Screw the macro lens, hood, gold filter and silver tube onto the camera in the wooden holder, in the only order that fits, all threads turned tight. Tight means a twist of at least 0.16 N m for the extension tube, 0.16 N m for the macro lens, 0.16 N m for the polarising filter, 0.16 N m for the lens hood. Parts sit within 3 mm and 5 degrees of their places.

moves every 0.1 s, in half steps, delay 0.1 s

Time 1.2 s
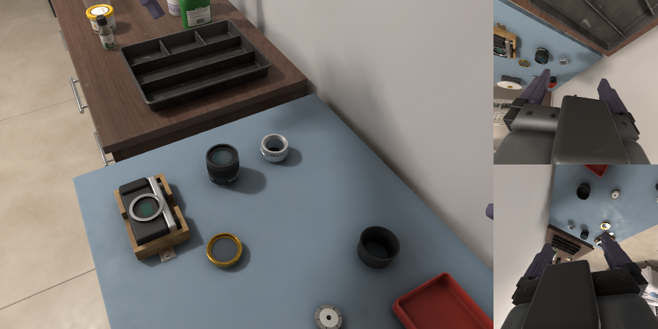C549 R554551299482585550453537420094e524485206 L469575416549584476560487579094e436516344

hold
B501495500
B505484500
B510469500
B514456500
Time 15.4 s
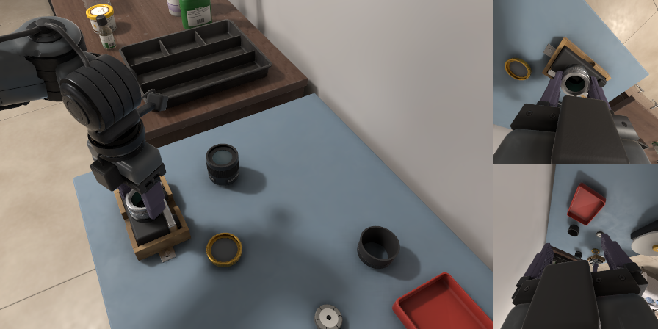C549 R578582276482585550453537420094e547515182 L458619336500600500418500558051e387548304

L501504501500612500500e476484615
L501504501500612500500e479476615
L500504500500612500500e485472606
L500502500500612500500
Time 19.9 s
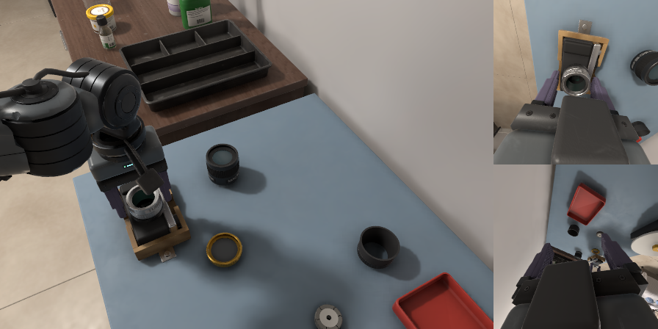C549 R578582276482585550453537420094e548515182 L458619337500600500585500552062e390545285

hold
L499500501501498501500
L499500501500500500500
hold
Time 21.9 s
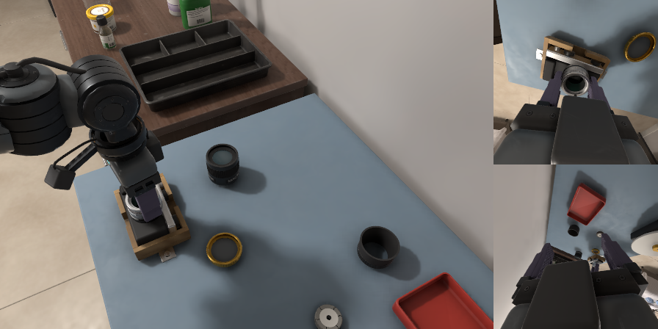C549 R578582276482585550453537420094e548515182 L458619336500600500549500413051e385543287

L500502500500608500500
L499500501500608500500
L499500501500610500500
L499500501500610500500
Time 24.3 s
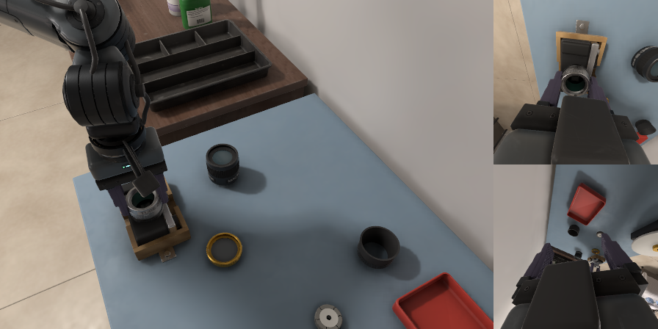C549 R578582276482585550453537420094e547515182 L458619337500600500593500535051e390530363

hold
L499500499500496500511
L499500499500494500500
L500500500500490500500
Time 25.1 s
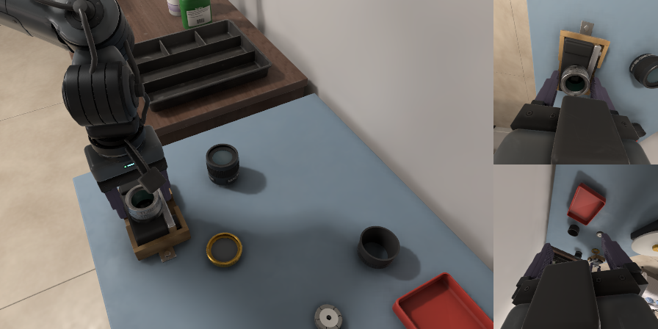C549 R578582276482585550453537420094e547515182 L458619337500600500584500554062e389531362

L500500500500392500500e482524453
L500500500500390500500
L499500499500390500500e484528442
L500500500501390501500
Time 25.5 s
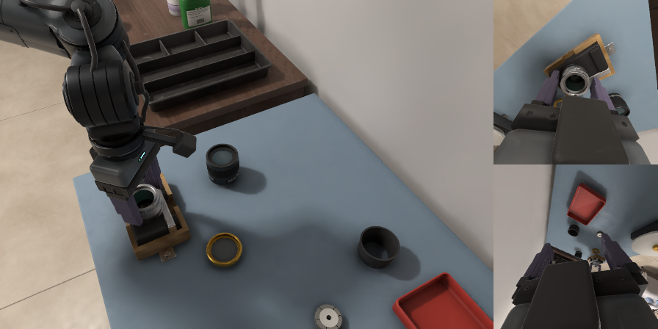C549 R578582275482585550453537420094e547515182 L458619336500600500518500598062e385535352

L500500500501390501500e491528432
L501500501500392500500
L500502500500392500500e497528418
L500502500501390501500
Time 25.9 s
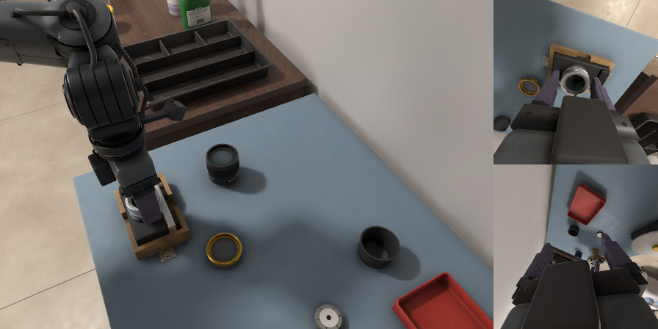C549 R578581275482585550453537420094e548515182 L458619337500600499439501579062e383541338

L500500497501390501500e510526405
L503498500500392500500e513520400
L503500500500392500500e518514377
L500500500501392501500e515504374
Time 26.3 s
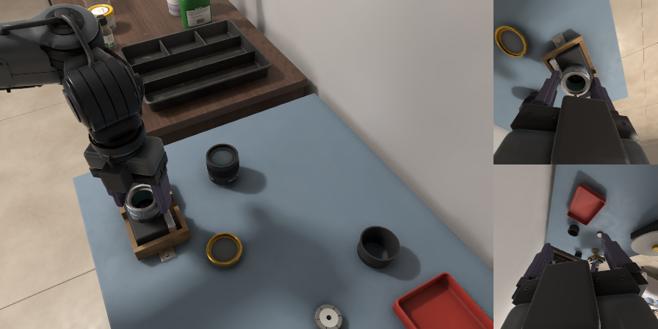C549 R578582275482585550453537420094e548515182 L458619337500600499400500507062e385547317

L499500499501390501500
L499498501501390501500
L500496506503392500500
L501498501501392499500
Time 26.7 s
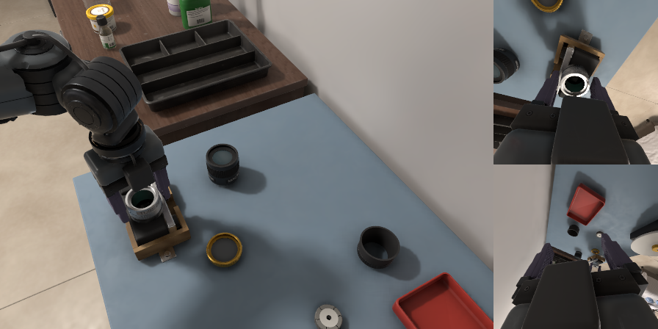C549 R578582275482585550453537420094e547515182 L458619336500600499421499439062e388547295

L500500500501392499500
L503500500500392500500
L501500501501392501500
L503500500501392501500
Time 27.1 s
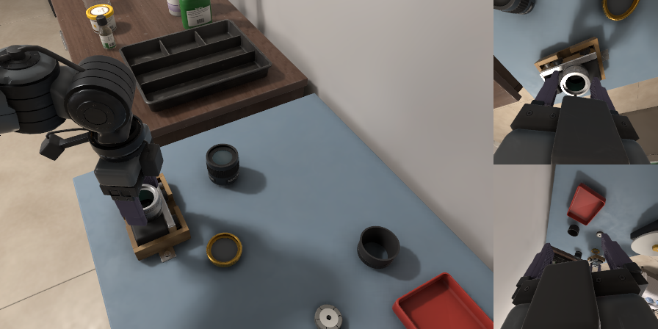C549 R578582275482585550453537420094e547515182 L458619336500600499503499400062e386544289

L499498501500392500500
L500498500501390499500
L500500500500392500500
L499500501500392500500
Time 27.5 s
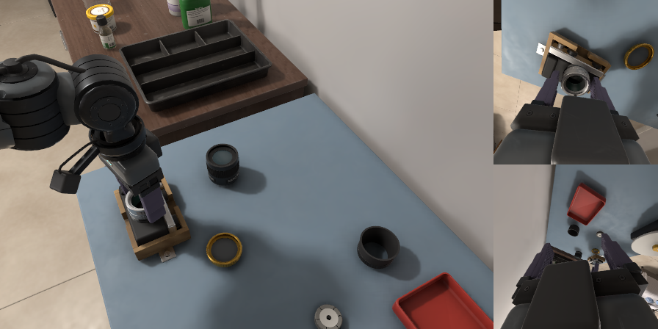C549 R578582275482585550453537420094e547515182 L458619336500600500576500435062e386543286

L501500499500392500500
L500500500501392501500
L500500500501390501500
L499500501500390500500
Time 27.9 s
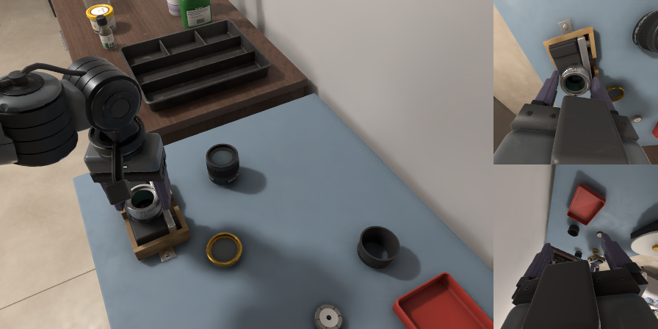C549 R578582275482585550453537420094e547515182 L458619336500600500599500513062e387543285

L500502500500400500500
L501500499500438500500
hold
L499500501
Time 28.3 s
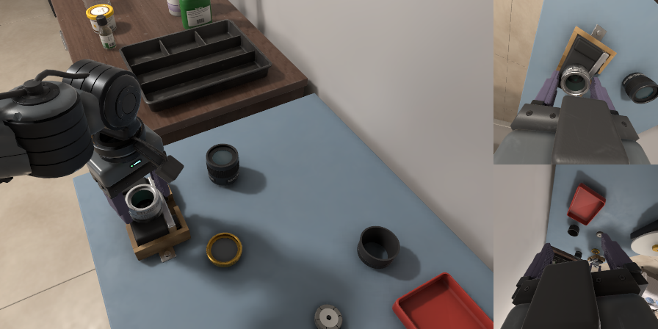C549 R578582275482585550453537420094e547515182 L458619336500600500568500573062e390544284

hold
L500500500501500501482
L500500500500502500500
L499500501500504500500
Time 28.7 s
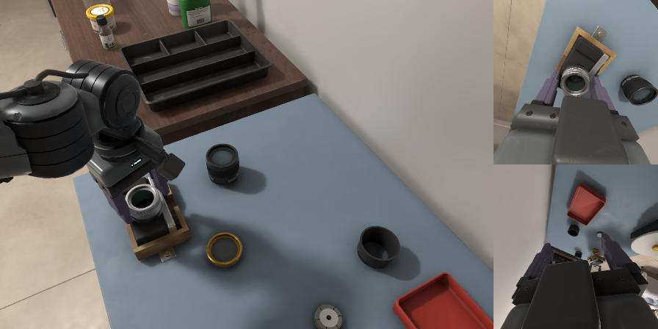C549 R578582275482585550453537420094e547515182 L458619336500600500567500574062e390545285

L501500499500508500500
L500500500500520500500
L500500500500556500500
L500500500500592500492
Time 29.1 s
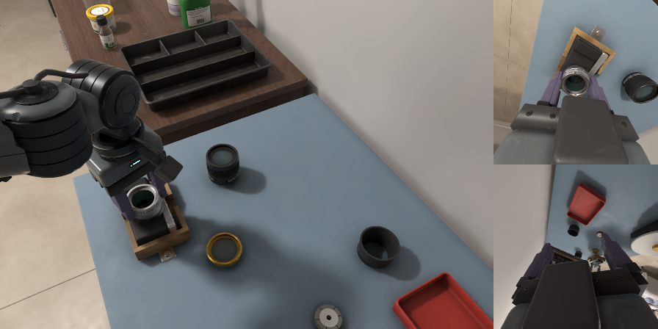C549 R578582276482585550453537420094e547515182 L458619336500600500573500568051e389544285

L499500501500606500500
L500500500500608500500
L500500500500610500500
L500500500500610500500
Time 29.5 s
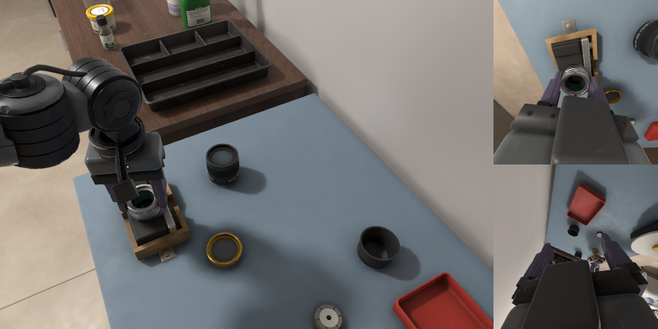C549 R578582275482585550453537420094e547515182 L458619336500600500600500510051e387543285

L499500501500608500500
L499500501500608500500
L499500501500608500500
L499500501500610500500
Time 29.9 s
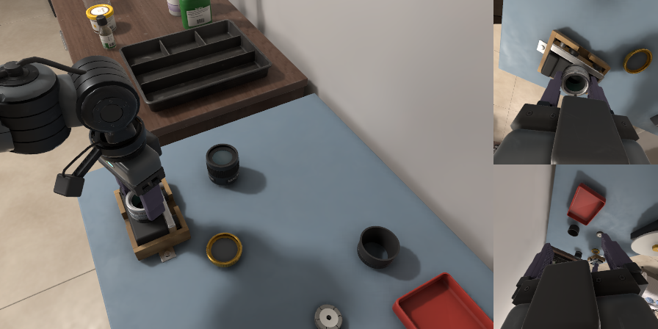C549 R578582275482585550453537420094e547515182 L458619336500600500567500425051e386543287

L499500501500610500500e501508524
L499500501500608500500
L499500501500608500500
L499500501500608500500
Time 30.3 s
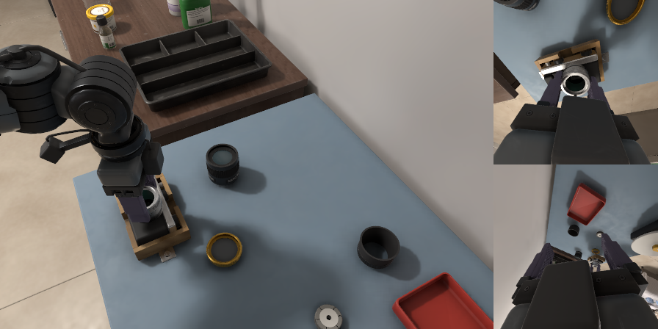C549 R578582276482585550453537420094e547515182 L458619336500600500489500401051e386545291

L499500501500608500500
L499500501500610500500
L499500501500608500500
L499500501500608500500e496506558
